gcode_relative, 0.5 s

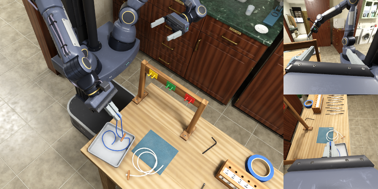R 472 -338 227, 69 9 -72, 13 -99 0, 3. L 341 95 281, -27 -96 -7, -96 27 -11, 110. Camera 763 -639 976, -31 48 -82, 77 63 8

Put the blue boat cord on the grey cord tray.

T1 G91 G1 X-2.7 Y-24.6 Z-89.4 A0.0 B0.2 C1.1 S0.0
